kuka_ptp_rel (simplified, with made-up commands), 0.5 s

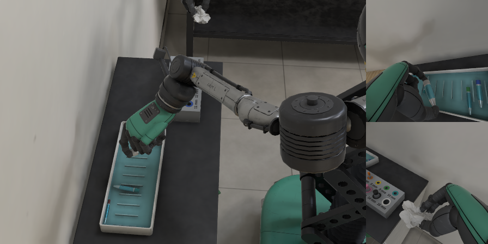R joints 100 75 -110 108 -86 33 -157, 499 -240 120, -7 36 -93, 97 23 1, 8, tips 12 29 125, 25 53 126, 7 51 127, -10 43 56, -22 42 51. L joints 102 43 -116 98 54 -72 103, 561 218 85, 0 -1 -100, -81 -58 1, 37, tips 15 -12 124, 15 -82 125, 7 -45 63, -11 -42 56, -22 -41 51. Torso joints 306. Base. Camera 385 898 960, 9 -65 -75, -99 -13 0

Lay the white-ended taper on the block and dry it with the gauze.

R: PTP_REL {A1 -0.07, A2 -0.01, A3 -0.05, A4 0.02, A5 -0.09, A6 -0.09, A7 0.05}
R: GRIP(0.0)
L: PTP_REL {A1 -7.01, A2 -26.56, A3 8.12, A4 -22.61, A5 15.31, A6 -25.58, A7 31.71}
L: GRIP(22.1)
